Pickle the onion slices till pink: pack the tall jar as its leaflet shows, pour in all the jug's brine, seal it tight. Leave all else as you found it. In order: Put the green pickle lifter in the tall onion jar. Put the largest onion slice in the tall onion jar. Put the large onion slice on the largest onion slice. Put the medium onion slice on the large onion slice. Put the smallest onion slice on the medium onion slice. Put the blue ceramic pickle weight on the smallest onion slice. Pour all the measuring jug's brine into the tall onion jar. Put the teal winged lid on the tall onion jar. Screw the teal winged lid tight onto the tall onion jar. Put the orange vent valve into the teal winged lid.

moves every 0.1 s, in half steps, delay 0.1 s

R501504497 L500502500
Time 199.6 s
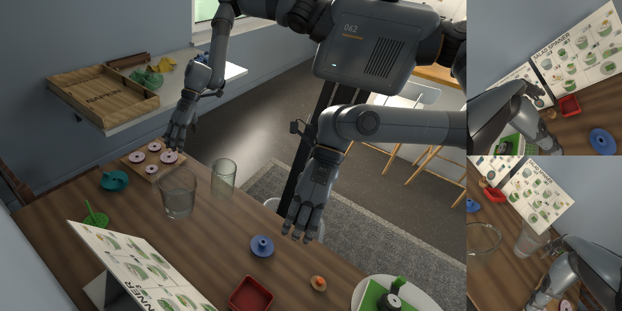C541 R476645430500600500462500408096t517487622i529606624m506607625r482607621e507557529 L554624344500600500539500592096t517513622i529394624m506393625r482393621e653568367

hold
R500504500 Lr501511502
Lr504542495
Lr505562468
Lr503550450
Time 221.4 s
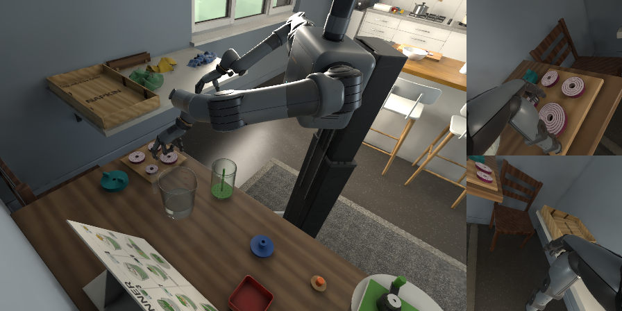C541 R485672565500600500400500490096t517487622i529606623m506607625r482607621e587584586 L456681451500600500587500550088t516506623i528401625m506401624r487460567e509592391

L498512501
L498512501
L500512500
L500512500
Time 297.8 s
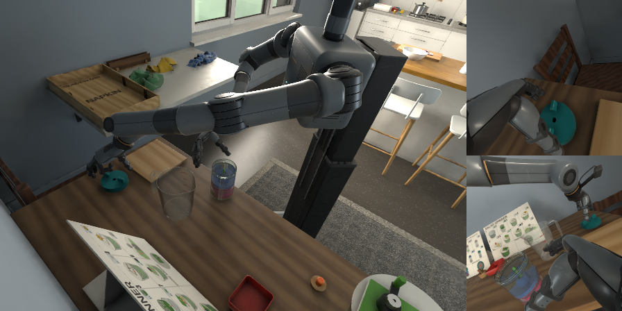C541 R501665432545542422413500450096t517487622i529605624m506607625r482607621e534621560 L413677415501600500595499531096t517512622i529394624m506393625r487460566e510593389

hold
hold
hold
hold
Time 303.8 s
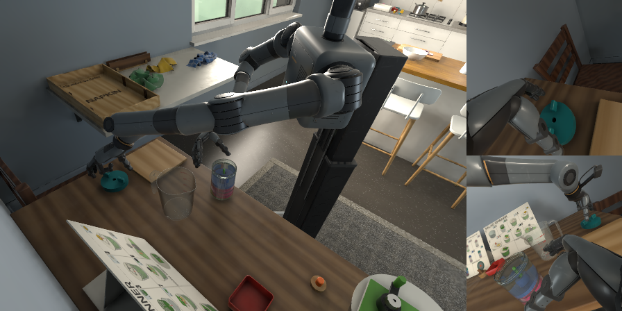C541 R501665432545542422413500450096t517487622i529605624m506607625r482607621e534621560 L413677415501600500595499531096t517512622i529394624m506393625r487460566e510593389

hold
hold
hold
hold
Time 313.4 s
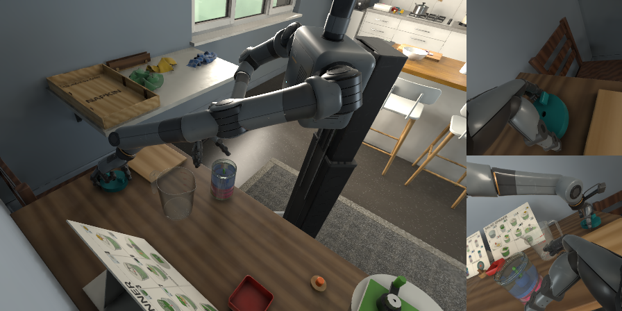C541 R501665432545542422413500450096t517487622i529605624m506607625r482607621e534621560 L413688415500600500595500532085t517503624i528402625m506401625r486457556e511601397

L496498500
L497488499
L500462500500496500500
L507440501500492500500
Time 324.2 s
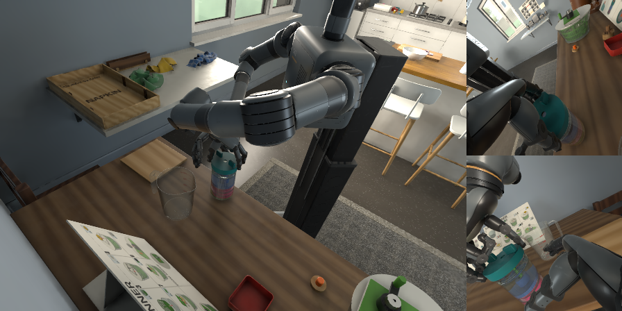C541 R501665432545542422413500450096t517487622i529605624m506607625r482607621e534621560 L512652412499600500401499514085t517503624i528402625m506401625r486457556e527571353

hold
hold
hold
hold
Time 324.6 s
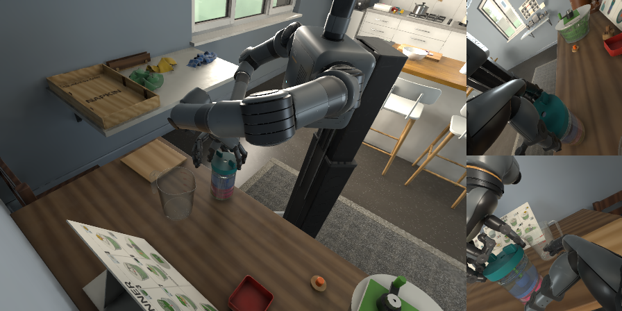C541 R501665432545542422413500450096t517487622i529605624m506607625r482607621e534621560 L512652412499600500401499514085t517503624i528402625m506401625r486457556e527571353

hold
hold
hold
hold
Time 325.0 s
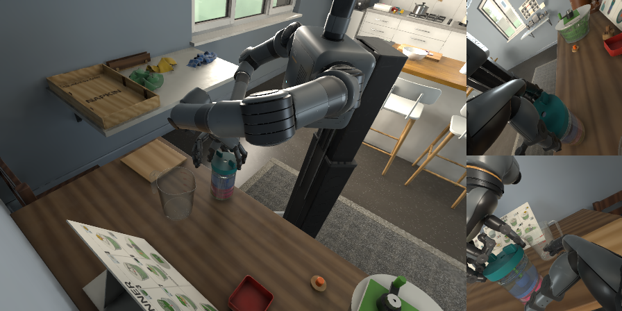C541 R501665432545542422413500450096t517487622i529605624m506607625r482607621e534621560 L512652412499600500401499514085t517503624i528402625m506401625r486457556e527571353

hold
hold
hold
hold
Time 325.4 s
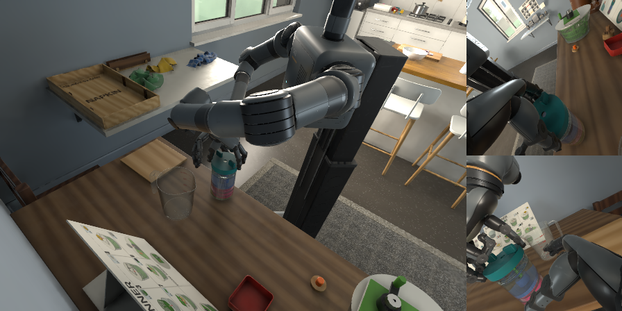C541 R501665432545542422413500450096t517487622i529605624m506607625r482607621e534621560 L512652412499600500401499514085t517503624i528402625m506401625r486457556e527571353

hold
hold
hold
hold
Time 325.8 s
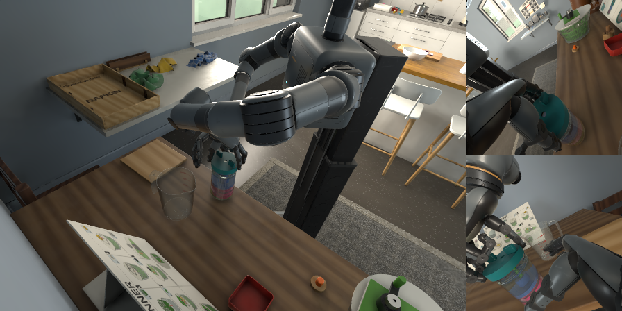C541 R501665432545542422413500450096t517487622i529605624m506607625r482607621e534621560 L512652412499600500401499514085t517503624i528402625m506401625r486457556e527571353

hold
hold
hold
hold
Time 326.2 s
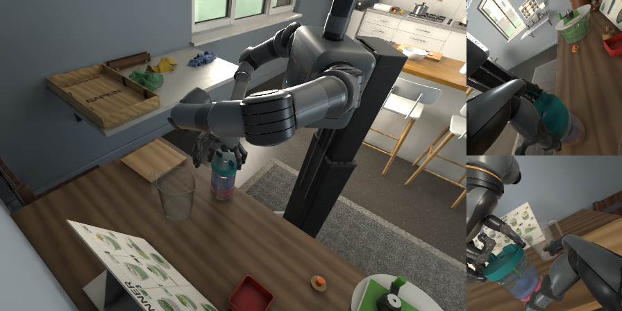C541 R501665432545542422413500450096t517487622i529605624m506607625r482607621e534621560 L512652412499600500401499514085t517503624i528402625m506401625r486457556e527571353

hold
hold
hold
hold
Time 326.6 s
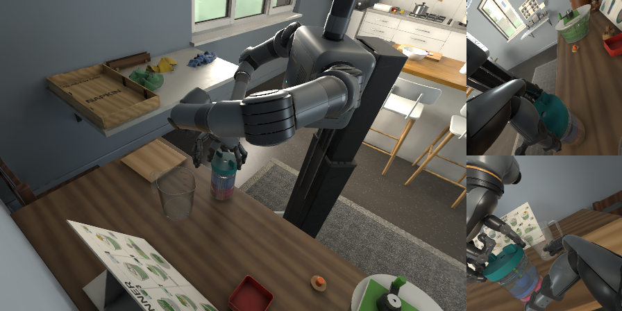C541 R501665432545542422413500450096t517487622i529605624m506607625r482607621e534621560 L512652412499600500401499514085t517503624i528402625m506401625r486457556e527571353

hold
hold
hold
hold
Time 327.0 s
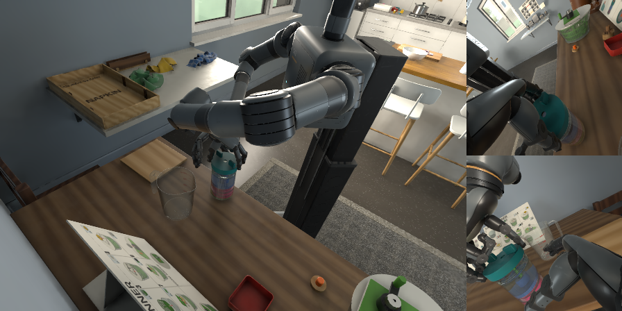C541 R501665432545542422413500450096t517487622i529605624m506607625r482607621e534621560 L512652412499600500401499514085t517503624i528402625m506401625r486457556e527571353

hold
hold
hold
hold
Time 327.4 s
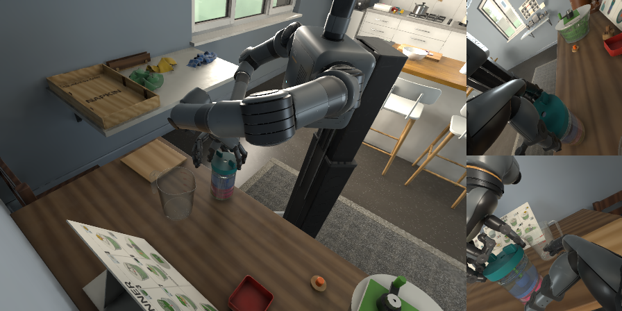C541 R501665432545542422413500450096t517487622i529605624m506607625r482607621e534621560 L512652412499600500401499514085t517503624i528402625m506401625r486457556e527571353

hold
hold
hold
hold
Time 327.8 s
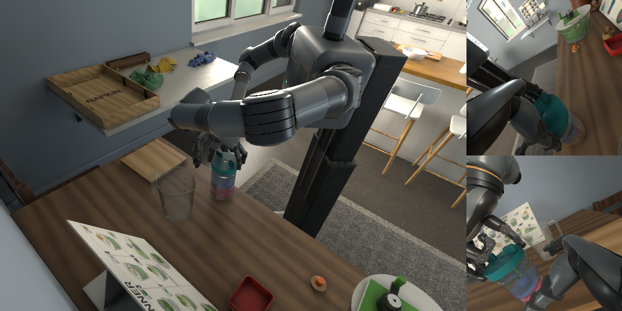C541 R501665432545542422413500450096t517487622i529605624m506607625r482607621e534621560 L512652412499600500401499514085t517503624i528402625m506401625r486457556e527571353

hold
hold
hold
hold
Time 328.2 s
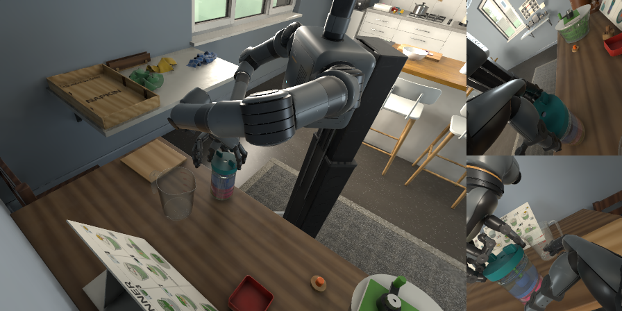C541 R501665432545542422413500450096t517487622i529605624m506607625r482607621e534621560 L512652412499600500401499514085t517503624i528402625m506401625r486457556e527571353

hold
hold
hold
hold
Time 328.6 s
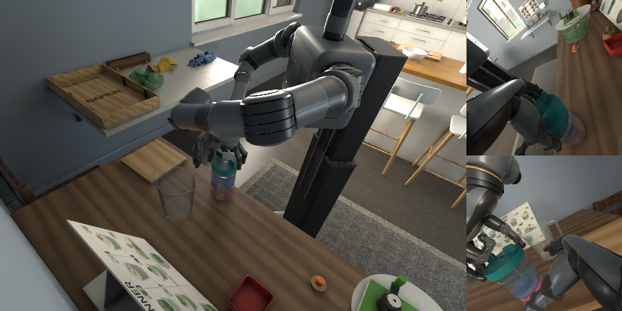C541 R501665432545542422413500450096t517487622i529605624m506607625r482607621e534621560 L512652412499600500401499514085t517503624i528402625m506401625r486457556e527571353

hold
hold
hold
hold
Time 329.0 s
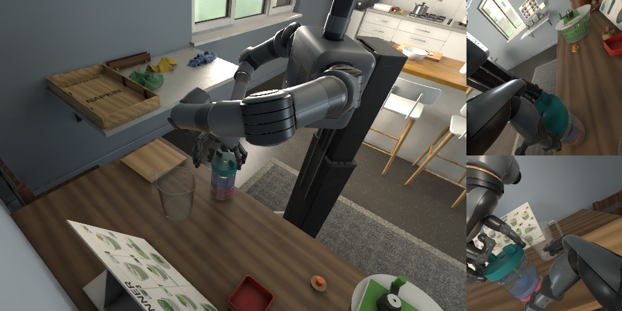C541 R501665432545542422413500450096t517487622i529605624m506607625r482607621e534621560 L512652412499600500401499514085t517503624i528402625m506401625r486457556e527571353

hold
hold
Lt502467500i499519502m499518500
hold
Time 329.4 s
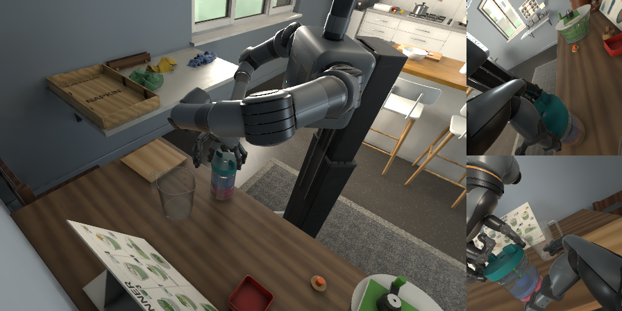C541 R501665432545542422413500450096t517487622i529605624m506607625r482607621e534621560 L512652412499600500401499514085t517503624i528402625m506401625r486457556e527571353

hold
hold
hold
hold
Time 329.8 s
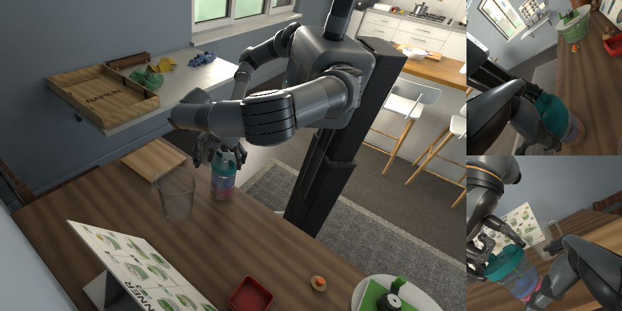C541 R501665432545542422413500450096t517487622i529605624m506607625r482607621e534621560 L512652412499600500401499514085t517504624i528402625m506401625r486457556e527571353

hold
hold
hold
hold
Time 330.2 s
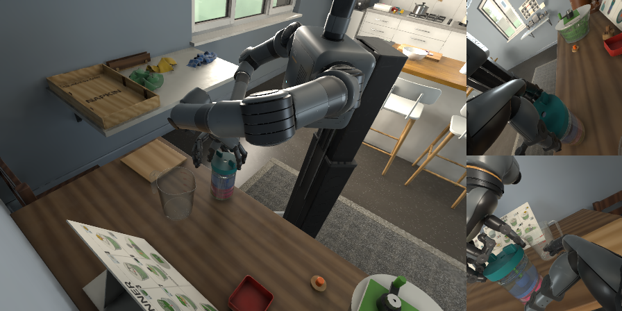C541 R501665432545542422413500450096t517487622i529605624m506607625r482607621e534621560 L512652412499600500401499514085t517504624i528402625m506401625r486457556e527571353

hold
hold
hold
hold
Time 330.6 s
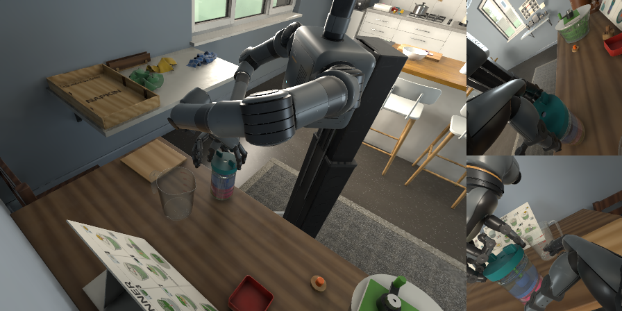C541 R501665432545542422413500450096t517487622i529605624m506607625r482607621e534621560 L512652412499600500401499514085t517504624i528402625m506401625r486457556e527571353

hold
hold
hold
hold
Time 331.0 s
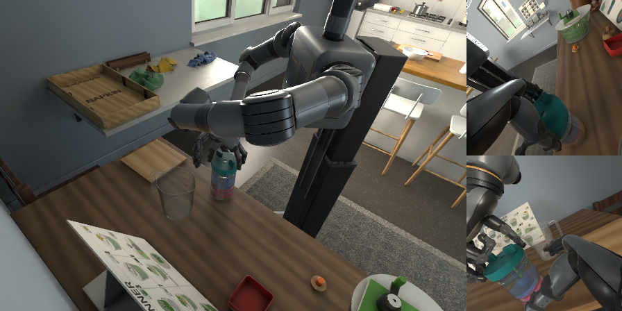C541 R501665432545542422413500450096t517487622i529605624m506607625r482607621e534621560 L512652412499600500401499514085t517504624i528402625m506401625r486457556e527571353

hold
hold
hold
hold
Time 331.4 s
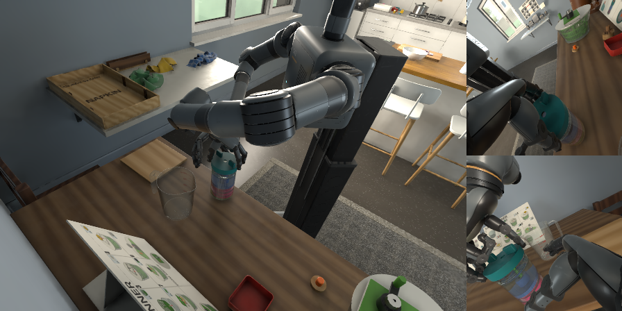C541 R501665432545542422413500450096t517487622i529605624m506607625r482607621e534621560 L512652412499600500401499514085t517504624i528402625m506401625r486457556e527571353

hold
hold
hold
hold
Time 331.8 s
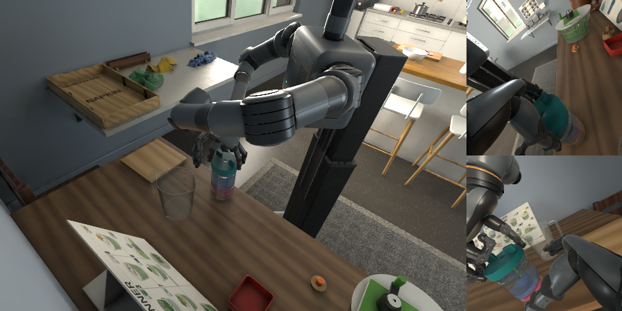C541 R501665432545542422413500450096t517487622i529605624m506607625r482607621e534621560 L512652412499600500401499514085t517504624i528402625m506401625r486457556e527571353

hold
hold
hold
hold
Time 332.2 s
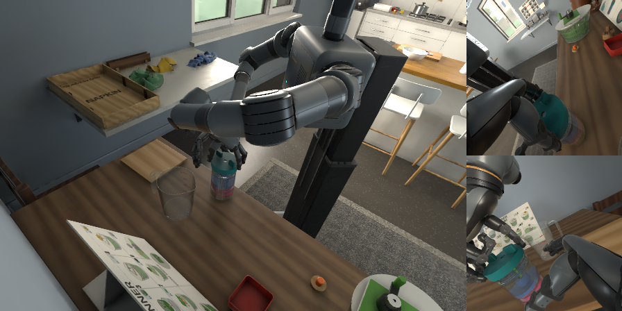C541 R501665432545542422413500450096t517487622i529605624m506607625r482607621e534621560 L512652412499600500401499514085t517504624i528402625m506401625r486457556e527571353

hold
hold
hold
hold
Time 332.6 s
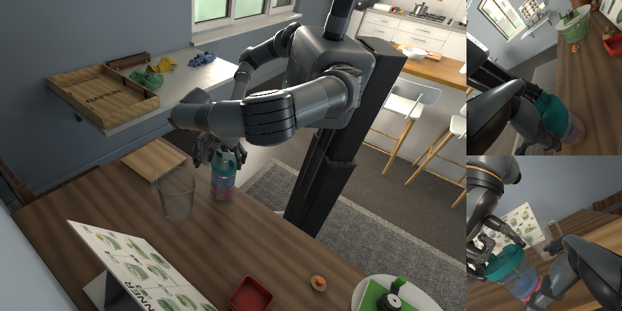C541 R501665432545542422413500450096t517487622i529605624m506607625r482607621e534621560 L512652412499600500401499514085t517504624i528402625m506401625r486457556e527571353

hold
hold
hold
hold
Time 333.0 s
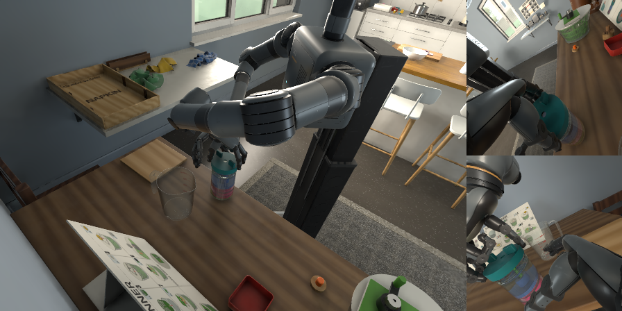C541 R501665432545542422413500450096t517487622i529605624m506607625r482607621e534621560 L512652412499600500401499514085t517504624i528402625m506401625r486457556e527571353

hold
hold
R508516480 L499508498
R520528462 L497516499
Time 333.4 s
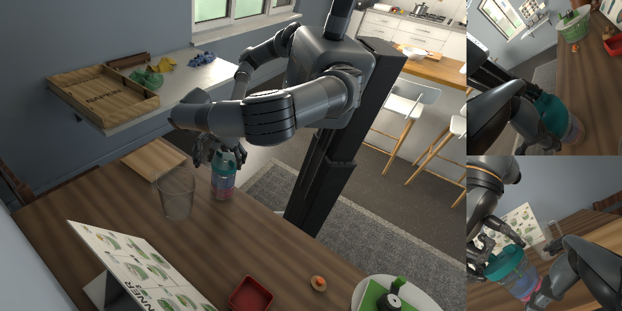C541 R501665432545542422413500450096t517487622i529605624m506607625r482607621e534621560 L512652412499600500401499514085t517504624i528402625m506401625r486457556e527571353

R523534451
R522534449
R525534450
R525532455
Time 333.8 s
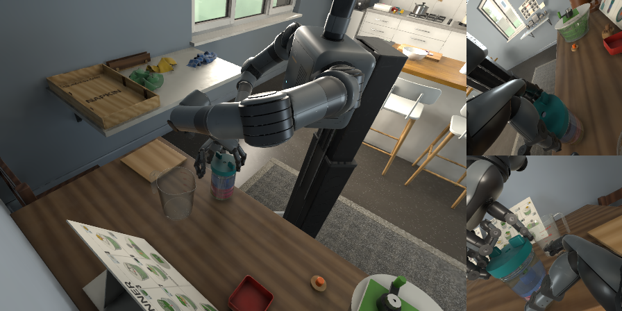C541 R505671422546542422414500450096t517487622i529605624m506607625r482607621e538632552 L511654412499600500401499514085t517504624i528402625m506401625r486457556e527572354

R520528462
R514522469
R507514483
hold
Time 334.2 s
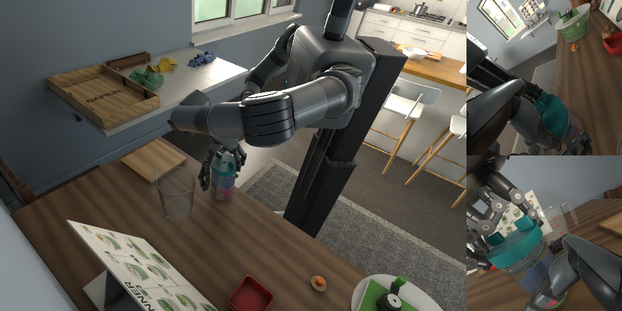C541 R510676414546542422414500450096t517487622i529605624m506607625r482607621e543639544 L512654412499600500401499514085t517504624i528402625m506401625r486457556e527572353

R500502500
hold
hold
hold
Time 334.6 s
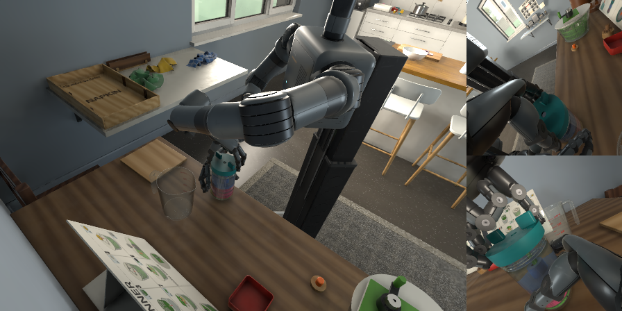C541 R510677413545542422413500450096t517487622i529605624m506607625r482607621e543640543 L512654412499600500401499514085t517504624i528402625m506401625r486457556e527572353

hold
R499504498
hold
hold
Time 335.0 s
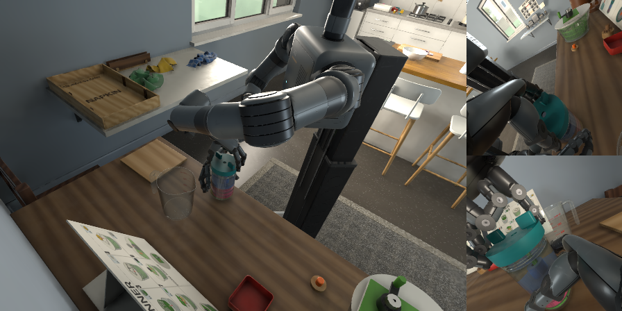C541 R510677413545542422413500450096t517487622i529605624m506607625r482607621e543640543 L512654412499600500401499514085t517504624i528402625m506401625r486457556e527572353

R500502500
hold
hold
hold
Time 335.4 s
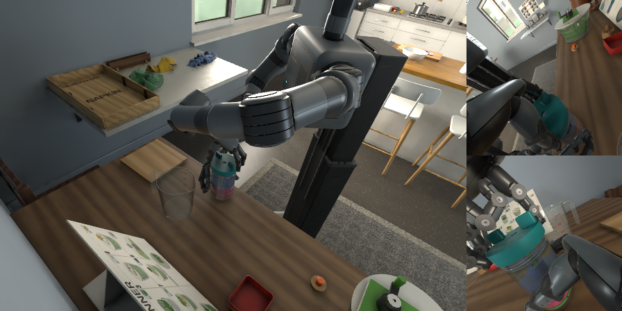C541 R510677413545542422413500450096t517487622i529605624m506607625r482607621e543640543 L512654412499600500401499514085t517504624i528402625m506401625r486457556e527572353

Rt500508502i500498501m500498500r500498500 Lt503465499i499521501m499519499
Rt500512502i499495501m500495500r500495500 L500506500t503460498i499523501m499522499
L500512500t503459498i499523501m499522499
Rt500502501i499495500m500496500r500496500 L500514500i499522501m499521499
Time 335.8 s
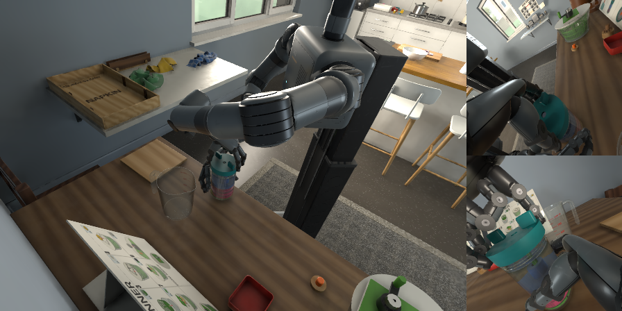C541 R510677413545542422413500450095t517492623i529602625m506605625r482605621e543640543 L512654412499600500401499514085t516504624i528403625m506402625r486457556e527572353

R500502500i500496500m500496500r500496500 L500502500i499522501m499521499
Ri500496500m500496500r500495500 Li499522501m499521499
R499504498i500496500m500496500r500495500
Rt500501501i500496500m500495500r500495500
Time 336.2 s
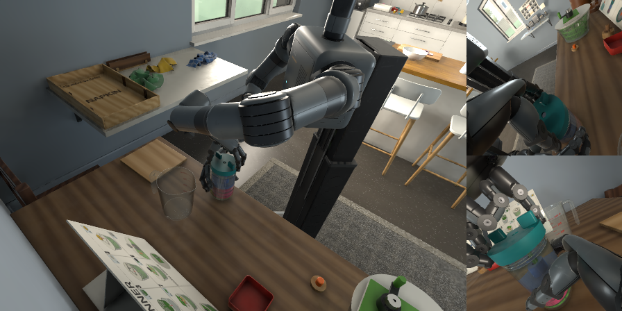C541 R510677413545542422413500450089t517492623i528596625m506600625r483599621e544640544 L512654412500600500401500514085t516504624i528404625m506402625r486457556e527572354

Ri500496500m500495500r500495500
Ri500501500m500495500r500495500
Rt500501500m500495500r500495500
Rt500511503i500494501m500497500r500495500 L500506500
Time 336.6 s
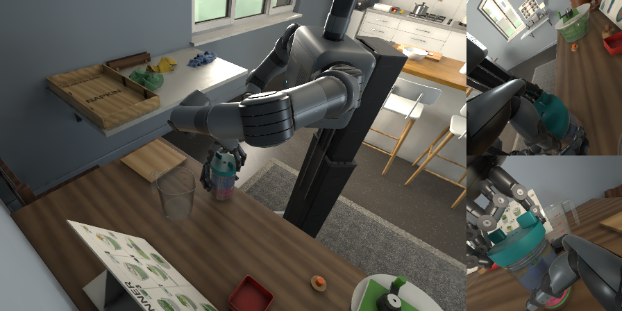C541 R510677413545542422413500450087t517490623i528594625m506595625r483593621e544640543 L512654412499600500401499514085t516504624i528404625m506402625r486457556e527572354

Rt501528504i499483501m500493500r500497500
Rt501544502i498476499m500488499r500494500 L500506500
Rt502546501i498475499m500487499 L500508500
Rt502543500 L499508498
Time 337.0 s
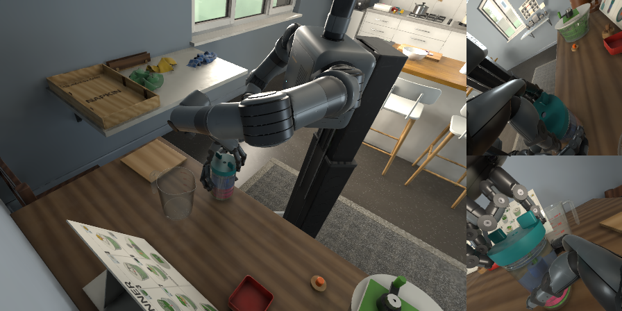C541 R510677413545542422413500450081t516496624i528593625m506594625r483592621e544640543 L512654412500600500401500514085t516504624i528404625m506402625r486457556e526572354

L500504500
hold
L501504497
L498502496
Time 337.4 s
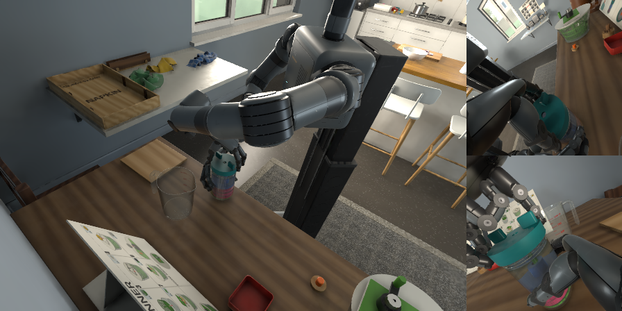C541 R510677413545542422413500450080t516497624i528593625m506594625r483592621e544640543 L512654413500600500401500514085t516504624i528404625m506402625r486457556e526572354

L496504497
L496506497
hold
L497508499
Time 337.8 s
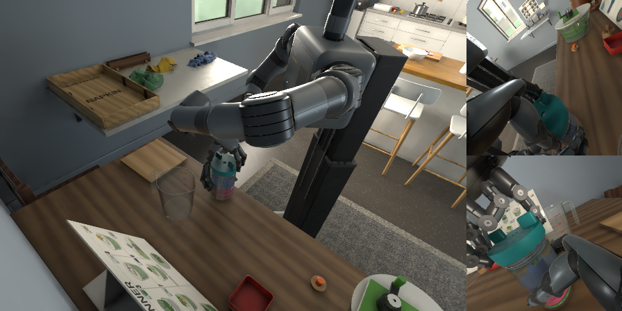C541 R510677413545542422413500450080t516497624i528593625m506594625r483592621e544640543 L512654412500600500401500514085t516504624i528403625m506402625r486457556e527572353

L496508497
L496508497
L497508499
L497510499
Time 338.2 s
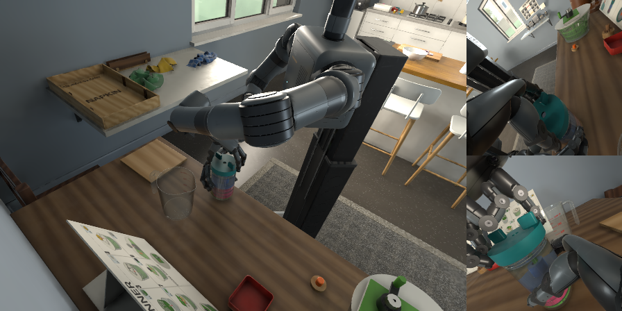C541 R510677413545542422413500450080t516497624i528593625m506594625r483592621e544640543 L512654412500600500401500514085t516504624i528403625m506402625r486457556e527572354

hold
L499510498
L497510499500500500500
L497510499500500496500
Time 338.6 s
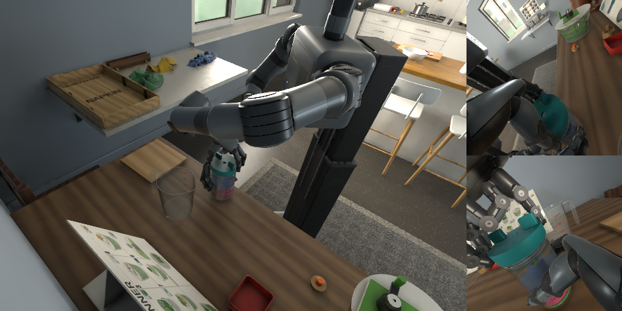C541 R510677413545542422413500450080t516497624i528593625m506594625r483592621e544640543 L512654412500600499401500514085t516504624i528403625m506402625r486457556e526572354

L497504499498500492500
L498504501497500495500
L500506500
L500508500
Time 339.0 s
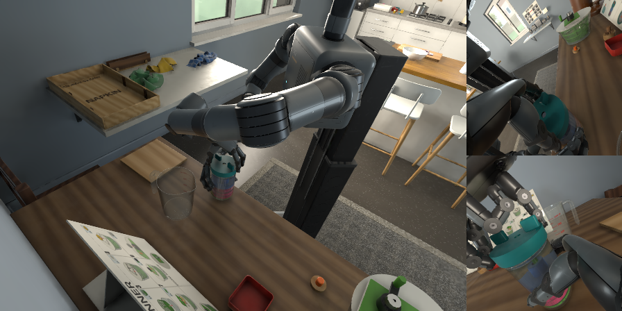C541 R510677413545542422413500450080t516497624i528593625m506594625r483592621e544640543 L511655412504600498401505514085t516504624i528403625m506402625r486457556e525574355

L500510500t504458498i499522502m499521499
L500510500
L500508500
L502508499500500500500
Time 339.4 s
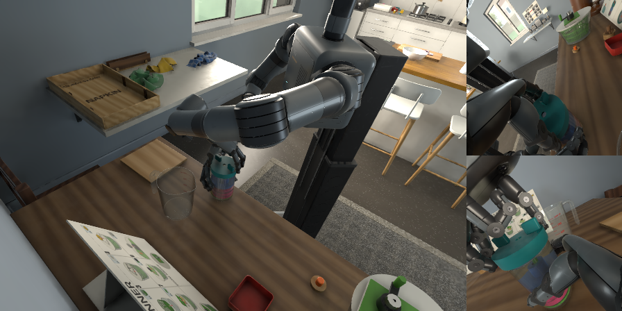C541 R510677413545542422413500450080t516497624i528593625m506594625r483592621e544640543 L511657412504600498401504514085t517504624i528403625m506402625r486457556e525574355

L502510499500500504500i499523501m499521499
L502510499502500508500i499523501m499521499
L502510499501500511500i499523501m499521499
L499510498501500511500i499523501m499521499
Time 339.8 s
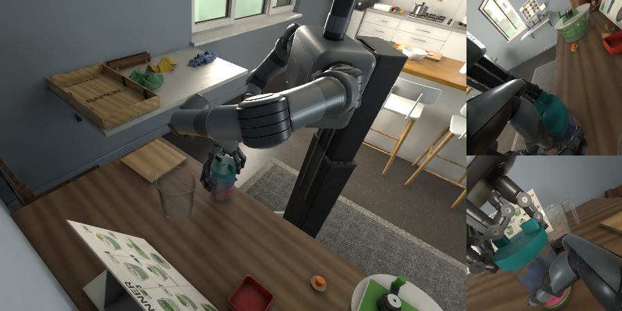C541 R510677413545542422413500450080t516497624i528593625m506594625r483592621e544640543 L512657412500600499401500514085t517504624i528403625m506402625r486457556e526573354

L497510499502500504500t502458498i499522501m499521499
L497510499500500500500i499523501m499521499
L497508499i499522501m499521499
Li499522502m499521499
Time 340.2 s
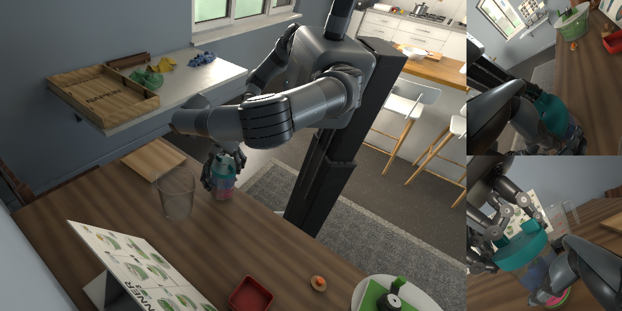C541 R510677413545542422413500450080t516497624i528593625m506594625r483592621e544640543 L512657412499600499401499514085t518504624i528403625m506402625r486457556e526573354

L500502500500500500500i499522502m499521499
Li499522501m499521499
Lt501458498i499523501m499521499
Li499522501m499521499
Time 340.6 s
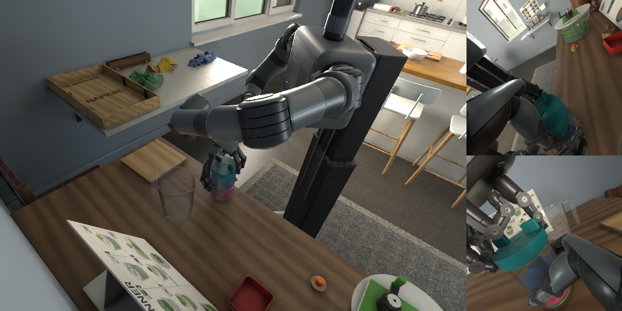C541 R510677413545542422413500450080t516497624i528593625m506594625r483592621e544640543 L512657412500600498401501514085t518504624i528403625m506402625r486457556e526574354

Li499522501m499521499
Li499522501m499521499
L500504500i499522501m499521499
L500506500i499522501m499521499
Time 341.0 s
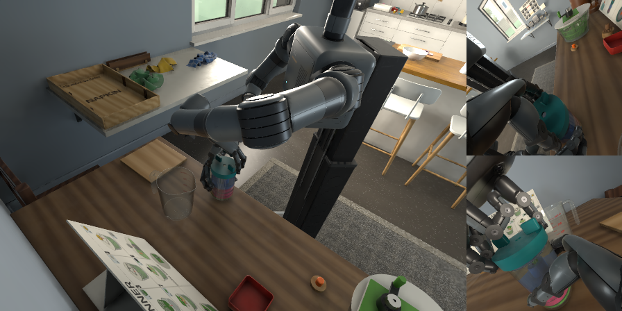C541 R510677413545542422413500450080t516497624i528593625m506594625r483592621e544640543 L512657412500600498401500514085t517504624i528403625m506402625r486457556e526573354

L500508500i499522501m499521499
L500508500501502502500i499522501m499521499
L500506500501518502500i499522501m499521499
L498506501500540500500i499522501m499521499
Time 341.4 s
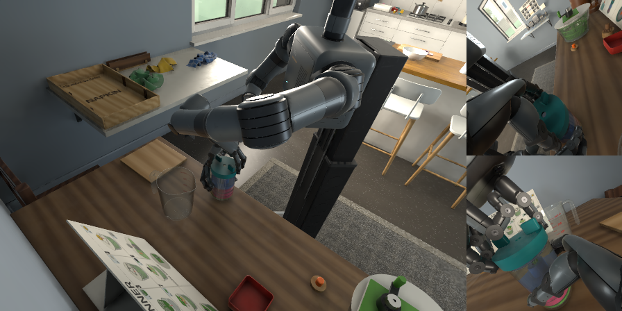C541 R510677413545542422413500450080t516497624i528593625m506594625r483592621e544640543 L512657412500600499401500514085t517504624i528403625m506402625r486457556e526574354

L498506501498566501500i499522501m499521499
L498506501498588501500i499522501m499521499
L496506502498598501500i499522502m499521499
L496506502500598500500i499522502m499521499
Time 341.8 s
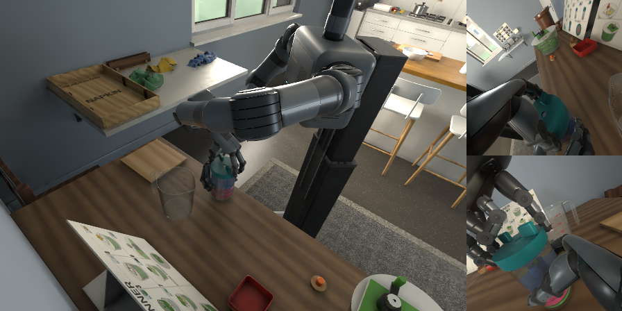C541 R510677413545542422413500450080t516497624i528593625m506594625r483592621e544640543 L512657412500600499417501556085t517504624i528403625m506402625r486457556e521572360

L497506504500598500500i499523501m499521499
L497506504498598501500i499523501m499521499
L497506504498598501500i499523501m499521499
L497504504500600500500i499523501m499521499
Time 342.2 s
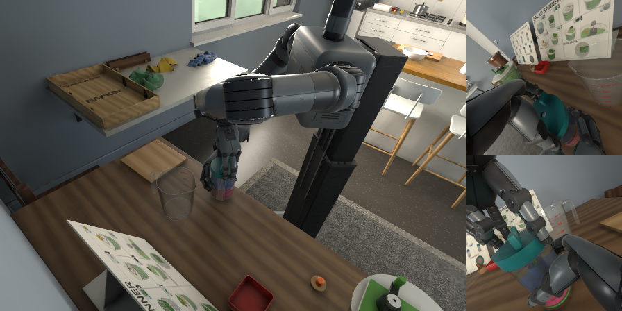C541 R510677413545542422413500450080t516497624i528593625m506594625r483592621e544640543 L511657412499600499474501597085t516504624i528403625m506402625r486457556e518568366

L498506505499600498500i499523501m499522499
L498506505497596499500i499522501m499522499
L498504505498580501500i499522501m499522499
L500506504500560500500t504459498i499523501m499522498
